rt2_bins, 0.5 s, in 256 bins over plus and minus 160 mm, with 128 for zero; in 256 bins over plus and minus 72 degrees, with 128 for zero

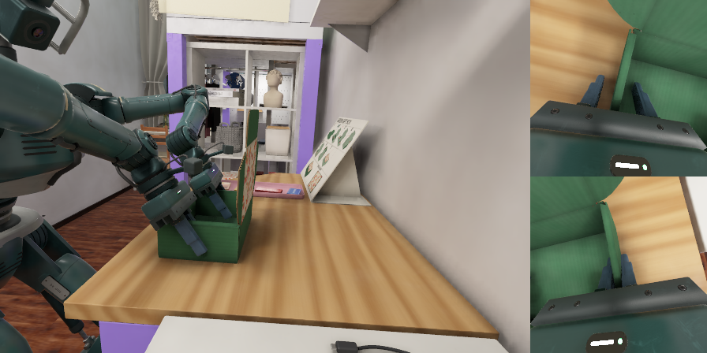R 461 -118 30, 56 -2 -83, -3 -100 1, 10. L 476 105 24, 55 6 -83, 2 -100 -6, 50. Base. Camera 590 -614 285, -3 97 -23, 100 4 5

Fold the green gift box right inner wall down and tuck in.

0 128 126 123 127 129 127 254 128 128 128 128 128 128 139 128 128 128
